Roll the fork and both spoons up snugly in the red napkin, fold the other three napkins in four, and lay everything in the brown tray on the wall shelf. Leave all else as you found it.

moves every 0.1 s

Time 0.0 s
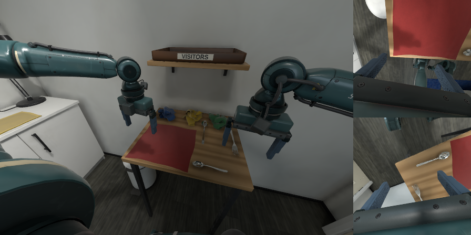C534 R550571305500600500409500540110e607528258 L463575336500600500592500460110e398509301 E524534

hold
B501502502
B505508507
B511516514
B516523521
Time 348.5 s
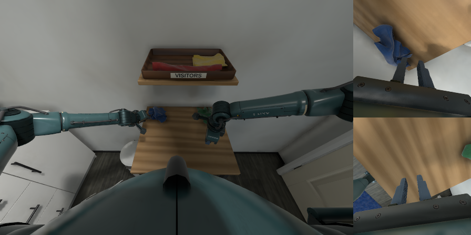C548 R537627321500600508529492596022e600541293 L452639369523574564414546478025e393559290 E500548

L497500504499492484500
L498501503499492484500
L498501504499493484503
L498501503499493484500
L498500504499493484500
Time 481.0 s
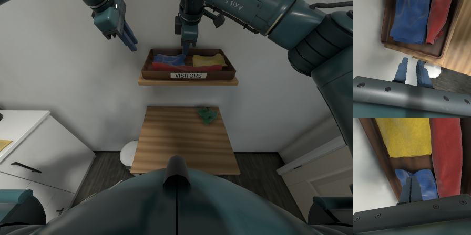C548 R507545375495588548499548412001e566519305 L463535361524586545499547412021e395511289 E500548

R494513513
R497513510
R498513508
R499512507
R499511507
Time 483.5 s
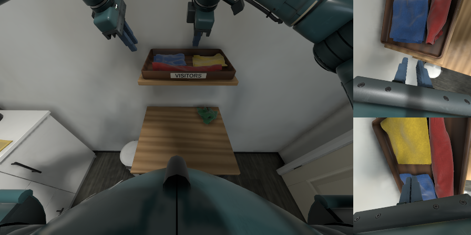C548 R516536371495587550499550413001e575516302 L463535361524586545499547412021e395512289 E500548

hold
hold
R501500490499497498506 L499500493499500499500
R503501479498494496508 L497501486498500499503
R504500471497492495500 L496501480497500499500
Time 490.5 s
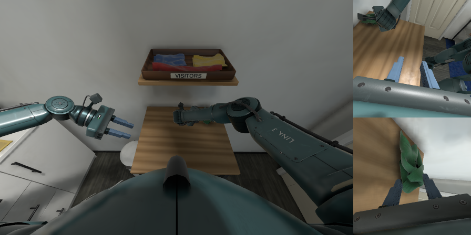C548 R540636372568552551542415531047e548563304 L455595313582558499499500400039e366544254 E500548

R505506503502504498500
R504503502502503499500
hold
R500501500
hold
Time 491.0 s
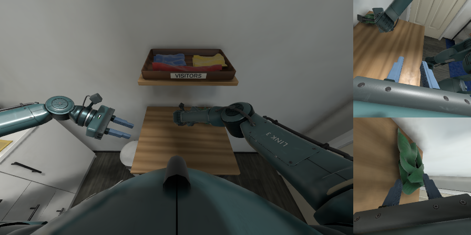C548 R541638373571550549542414528047e544566302 L455595313582558499499500400039e366544254 E500548

R500500500
hold
R503501502
R506503504
R508504506
R508504507
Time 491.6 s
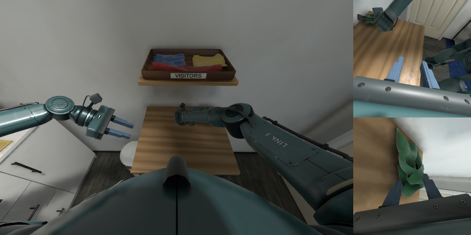C548 R543639374571550549542414528047e545567302 L455595313582558499499500400039e366544254 E500548

R508502507
R508501506
R508500505
R507500504
R505498503
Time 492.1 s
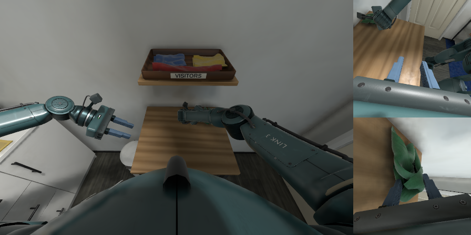C548 R547639377571550549542414528047e545568302 L455595313582558499499500400039e366544254 E500548

R502496501500500499496
R501494500
R500493500500500500497
R501494501
R500496500
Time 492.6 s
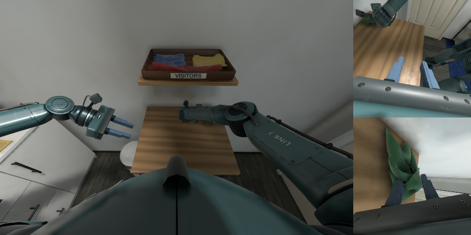C548 R548637378571550549541413528040e547566303 L455595313582558499499500400039e366544254 E500548

R500497500
hold
hold
hold
R501501498
R502502497
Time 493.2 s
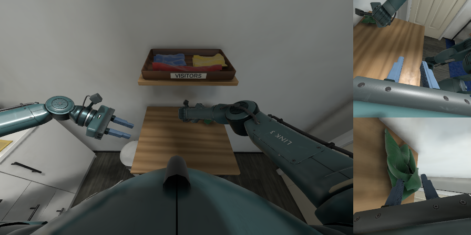C548 R548636377571550549541413528040e548565303 L455595313582558499499500400039e366544254 E500548

R503502497
R503502497
R503501497
R502501497
hold
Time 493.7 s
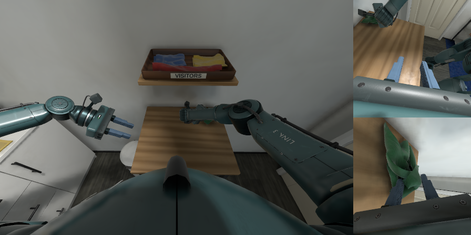C548 R550637376571550549541413528040e550565304 L455595313582558499499500400039e366544254 E500548

hold
hold
R500501500500500500503
R500502501500500500506
R500503501
R500503500500500500503
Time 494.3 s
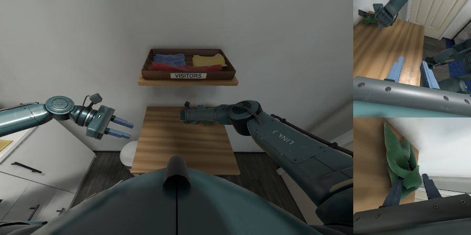C548 R550637376571550549541413528046e550565303 L455595313582558499499500400039e366544254 E500548

R499502500
hold
hold
hold
R500502500497500504500
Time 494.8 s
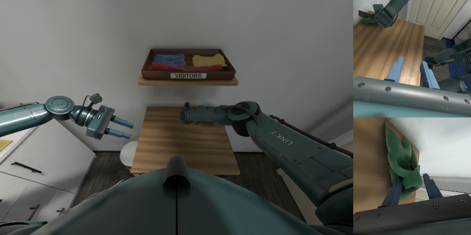C548 R550638376571551549542414529049e549566303 L455595313582558499499500400039e366544254 E500548

R501503501494500508495
R502504501492500511500
R501505500491500512494
R501504500491501513500
R501504500491501513497
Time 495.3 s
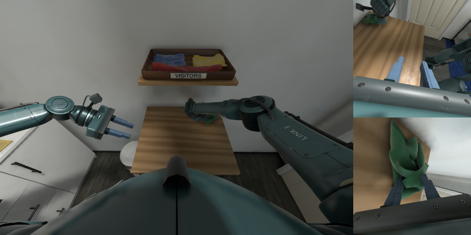C548 R550640376559571540558429540039e557562305 L455595313582558499499500400039e366544254 E500548

R500505500490500513500
R500505500490500514497
R500504500490500514500
R500503500491500514497
R500502500493500511500
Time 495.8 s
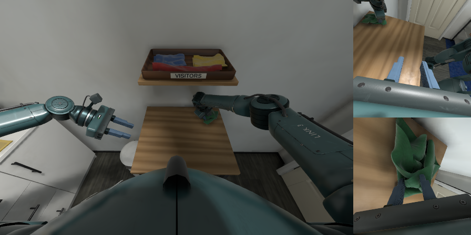C548 R550642376538589526573454550033e563560305 L455595313582558499499500400039e366544254 E500548

R500502500495500508500
R500502500497500504500
hold
hold
hold
R500502499500500500497
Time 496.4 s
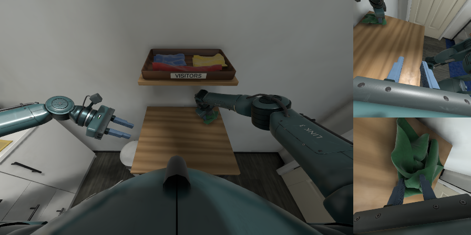C548 R550643376534591523575459551033e564561304 L455595313582558499499500400039e366544254 E500548

R499503499500500500494
R499503498
R498502499500500500497
R499502499
R498501499500500500497
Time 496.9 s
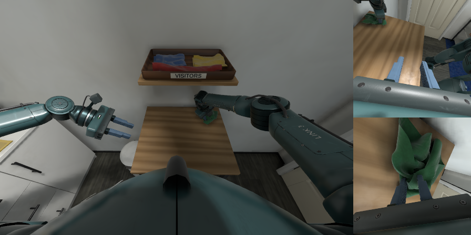C548 R549644375534591523576459551024e564561304 L455595313582558499499500400039e366544254 E500548

R498501499
R498500499
R499500499
hold
hold
R500500500500500500497
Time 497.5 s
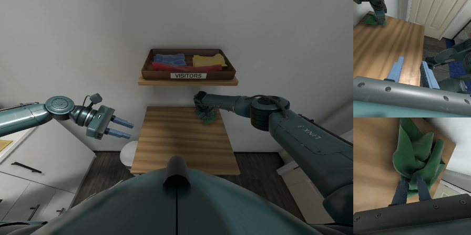C548 R548644375534591523575459551021e564561304 L455595313582558499499500400039e366544254 E500548

R500500500500500500497
hold
R499501500500500500497
hold
hold
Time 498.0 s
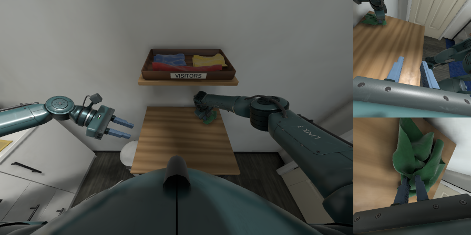C548 R548644375534591523575459551015e564562304 L455595313582558499499500400039e366544254 E500548

hold
hold
R500500499500500500496
R499500499500500500494
R498500498500500500497
R497501498500500500497
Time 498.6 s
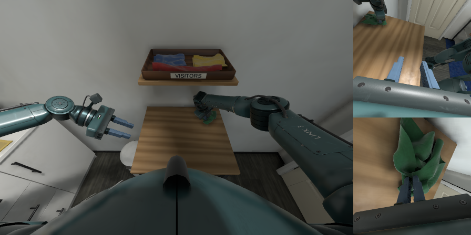C548 R548644374534591523575459551007e564561304 L455595313582558499499500400039e366544254 E500548

hold
R499501499500500500497
hold
hold
R500500500500500500504
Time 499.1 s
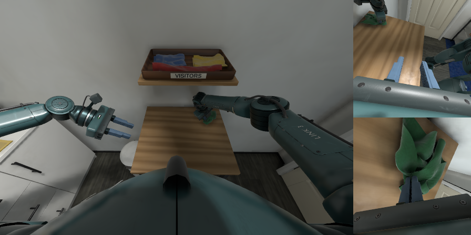C548 R547645374534591523575459551002e564562304 L455595313582558499499500400039e366544254 E500548

hold
hold
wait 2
R498496497500497499500
R496492493501494498500
R494489489501492498500
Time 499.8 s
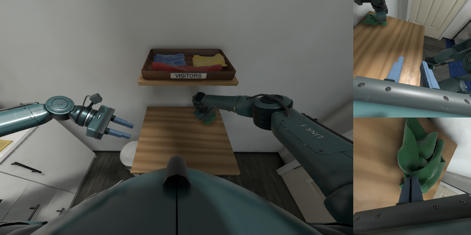C548 R546643373534591525573458554002e566560304 L455595313582558499499500400039e366544254 E500548

R493489487501490498500
R493488486501490497500e515484501
R493488485502489497500e513483501 Le499497502
R491488483501488498500
R489488480499487500500
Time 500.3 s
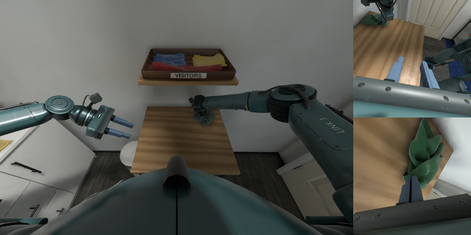C548 R542637365532588534559453566002e575552304 L455595313582558499499500400039e366543254 E500548

R488488476498486500500
R486488473499485500500
R484488471499485501500
R484488472498485501500
R486487472498485501500
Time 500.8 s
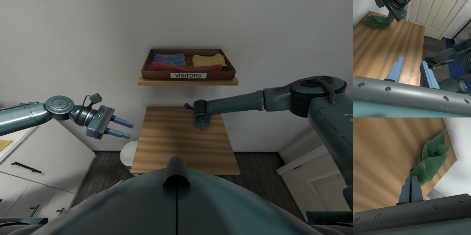C548 R535630351521589539539455580002e583545303 L455595313582558499499500400039e366543254 E500548

R486486473499485501500
R487486474497487503500
R487485476495489506500
R487484476494490508500
R488483476495490508500
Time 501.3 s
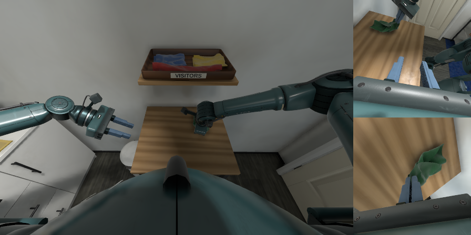C548 R528622337505593537523463590002e590540300 L455595313582558499499499400039e366543254 E500548

R488482477495490507500
R488482477495490507500e514488492
R489481479495490507500e513488492
R489480480495491507500e513489492
R488478483495491507500
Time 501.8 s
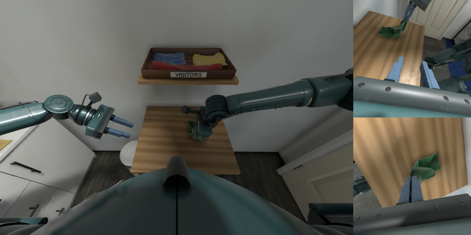C548 R521612325487595529511472596002e597534295 L455594313582558499499500400039e366543254 E500548

R488478485495492506500
R488477486495494507500
R488474487494496508500
R488470488494498508500
R487468489494498508500
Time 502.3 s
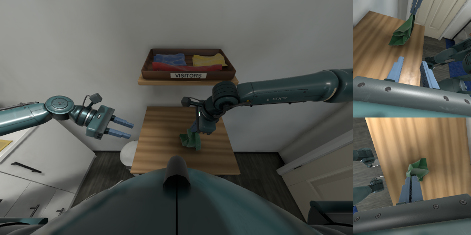C548 R515599318472594518504482598002e601530292 L455595313582558499499499400039e366543254 E500548

R487467490494498508500
R488468491494498508500
R488467492495498507500e503488496
R488467493496498506500
R488469495496498506500
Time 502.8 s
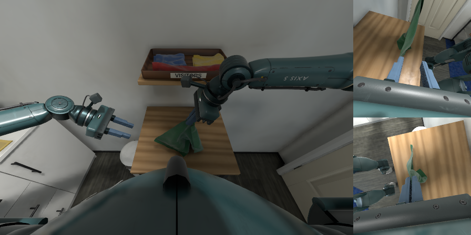C548 R508581314459591509502492600002e603525290 L455595313582558499499500400039e366543254 E500548

R490472496496498505500
R491473498497499504500
R490473499498500504500
R490473499498500504500
R491473499498500504500
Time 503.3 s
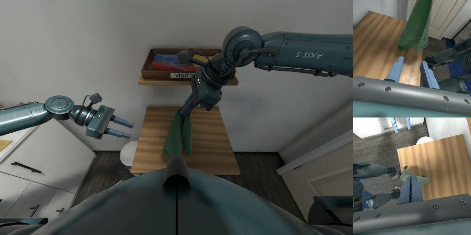C548 R503567312452587503501497600002e602522290 L455595313582558499499500400039e366543254 E500548

R491473500499500503500
R491474500499500503500
R491475499498500503500
R493477500e495489500
R494481500499500502500
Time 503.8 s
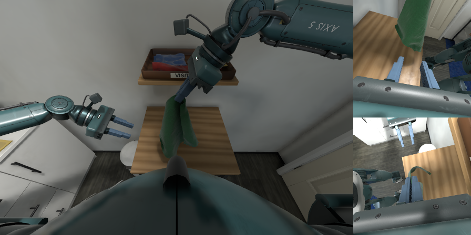C548 R499553312447585501501499600002e599517291 L455595313582558499499499400039e366543254 E500548

R494484500499500502500
R496488500
R498493500
R499497500
hold
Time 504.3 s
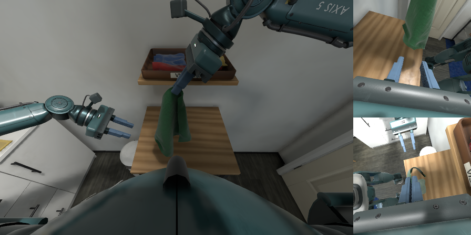C548 R497548312446584500501500600002e597515291 L455595313582558499499500400039e366543254 E500548

hold
hold
hold
hold
hold
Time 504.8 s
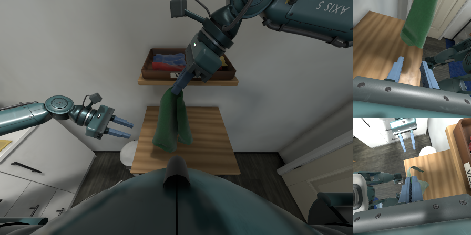C548 R497548312446584501501500600002e597515291 L455595313582558499499500400039e366543254 E500548

hold
hold
hold
hold
hold
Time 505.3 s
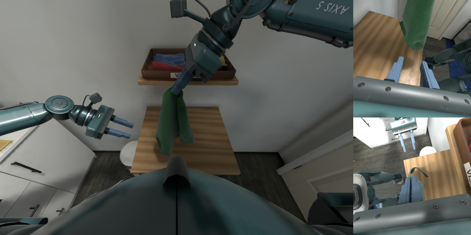C548 R497548312446584500501500600002e597515291 L455595313582558499499500400039e366543254 E500548

hold
hold
hold
hold
hold
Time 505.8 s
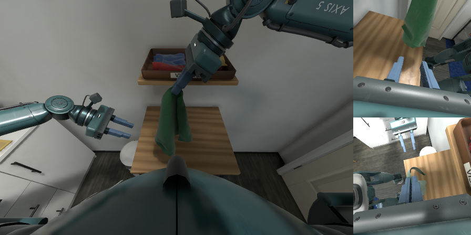C548 R497548312446584500501500600002e597515291 L455595313582558499499500400039e366543254 E500548

hold
hold
hold
hold
hold
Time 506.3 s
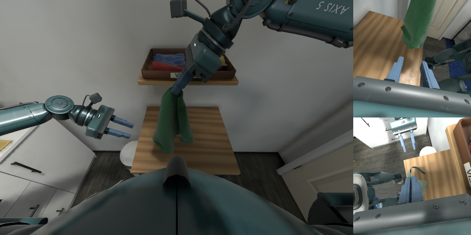C548 R497548312446584500501500600002e597515291 L455595313582558499499500400039e366543254 E500548

hold
hold
hold
hold
hold
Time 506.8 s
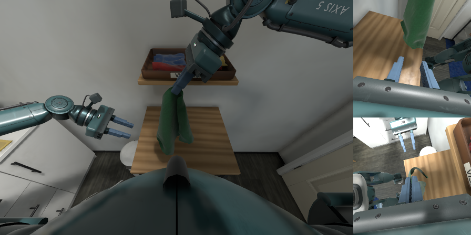C548 R497548312446584500501500600002e597515291 L455595313582558499499500400039e366543254 E500548

hold
hold
hold
hold
hold
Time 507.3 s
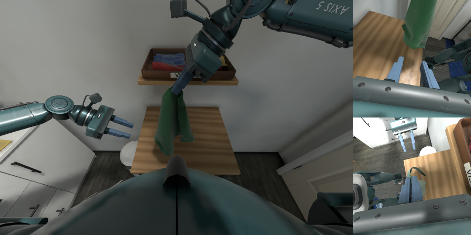C548 R497548312446584500501500600002e597515291 L455595313582558499499500400039e366543254 E500548

hold
hold
hold
hold
hold
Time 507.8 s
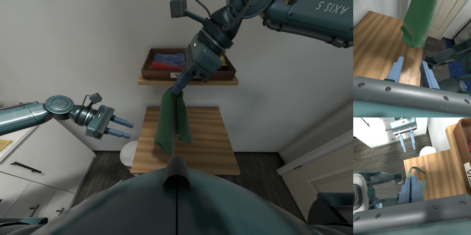C548 R497548312446584500501500600002e597515291 L455595313582558499499500400039e366543254 E500548

hold
hold
hold
hold
hold
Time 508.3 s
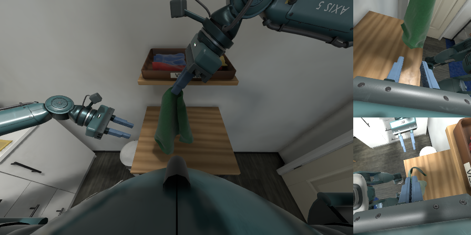C548 R497548312446584500501500600002e597515291 L455595313582558499499500400039e366543254 E500548

hold
hold
hold
hold
hold
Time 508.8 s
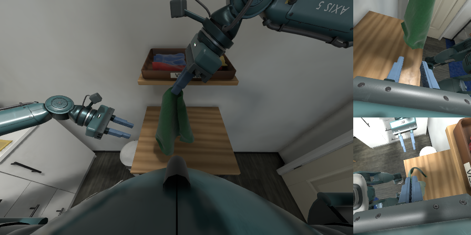C548 R497548312446584500501500600002e597515291 L455595313582558499499500400039e366543254 E500548

hold
hold
hold
hold
hold
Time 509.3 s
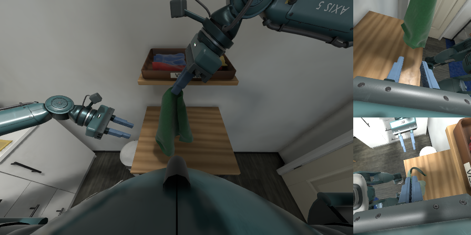C548 R497548312446584500501500600002e597515291 L455595313582558499499500400039e366543254 E500548

hold
hold
hold
hold
hold
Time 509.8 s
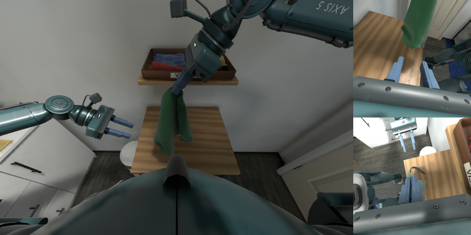C548 R497548312446584500501500600002e597515291 L455595313582558499499500400039e366543254 E500548

hold
hold
hold
hold
hold
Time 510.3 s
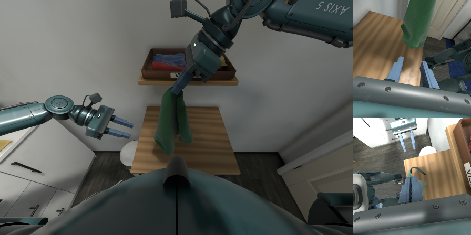C548 R497548312446584500501500600002e597515291 L455595313582558499499500400039e366543254 E500548

hold
hold
hold
hold
hold
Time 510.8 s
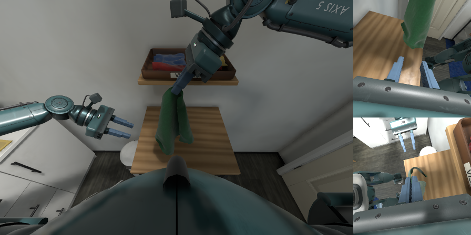C548 R497548312446584500501500600002e597515291 L455595313582558499499500400039e366543254 E500548

hold
hold
hold
hold
hold
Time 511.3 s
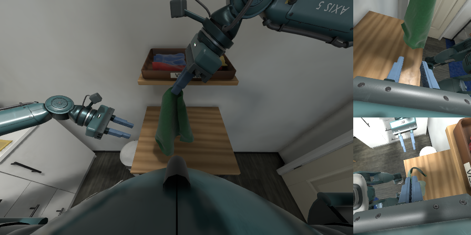C548 R497548312446584500501500600002e597515291 L455595313582558499499500400039e366543254 E500548

hold
hold
hold
hold
hold
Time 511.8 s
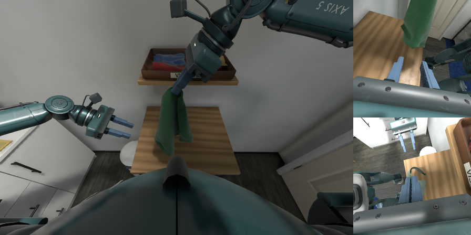C548 R497548312446584500501500600002e597515291 L455595313582558499499500400039e366543254 E500548

hold
hold
hold
hold
hold
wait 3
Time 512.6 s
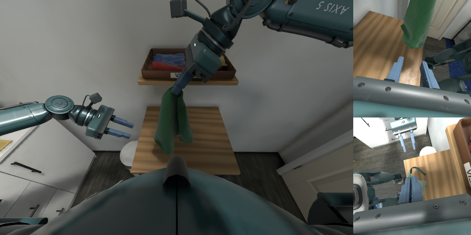C548 R497548312446584500501500600002e597515291 L455595313582558499499500400039e366543254 E500548

hold
hold
hold
hold
hold
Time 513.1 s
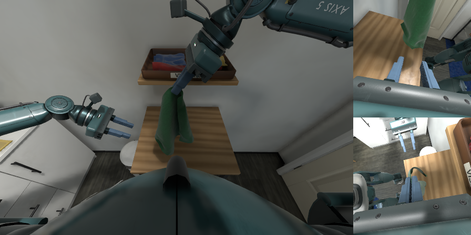C548 R497548312446584500501500600002e597515291 L455595313582558499499500400039e366543254 E500548

hold
hold
R500500500500496500500 L501500501500502499500
R500500499500492500500 L502500502500504498500
R500500499500490500500 L502500503500505498500
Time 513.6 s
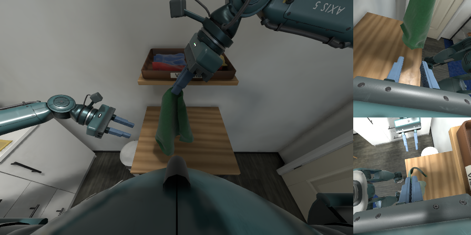C548 R497548312446584497494500600002e597516292 L455595313583556496495499400039e367544256 E500548

R500500500500489499500 L503500502500505498500
R500500499500488499500 L503500502500506498500
R500500499500487499500 L503500502500506498500
R500500499500486499500 L503500503499506497500
R499500499501485499500 L503500503499507497500
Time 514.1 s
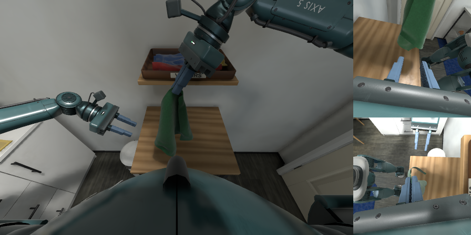C548 R497548311450585485471500596002e593518295 L457595314584553486485499401039e369545261 E500548

R499500499501486499500 L503500503500507497500
R500501499500486499500 L503500503500507498500
R501501499500486499500 L503501503500507498500
R500500499500485499500 L504500503499507497500
R500500500501486499500 L504500503499506497500
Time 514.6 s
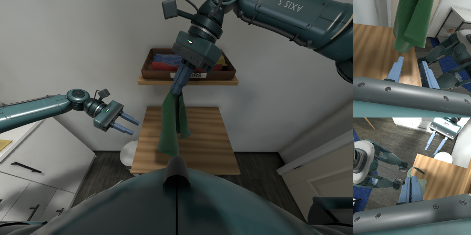C548 R497548311457586473447500585002e588521299 L459595316584548475472499404039e372548268 E500548

R499500499501487499500 L504500502500506498500
R500500499501487499500e490498504 L505500502500506498500
R500500499501487499500 L505500502500506499500
R500500499501487499500 L506501502499506499500
R500500498501486499500 L506501503499507499500
